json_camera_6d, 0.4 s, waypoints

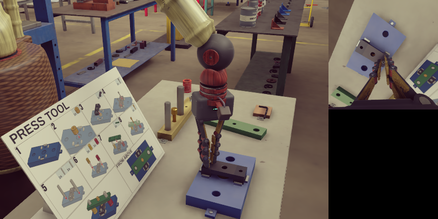R 116 122 860, 1 90 44, -97 11 -20, 10. Base. Camera 567, -1 -90 -44
{"arm": {"position": [0.116, 0.122, 0.860], "rotation": [0.224, 0.429, -0.875, -0.974, 0.107, -0.197], "gripper": 0.010}, "base": [0.000, 0.000, 0.000]}

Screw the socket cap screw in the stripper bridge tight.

{"arm": {"position": [0.116, 0.122, 0.860], "rotation": [-0.406, 0.407, -0.818, -0.914, -0.171, 0.368], "gripper": 0.007}, "base": [0.000, 0.000, 0.000]}
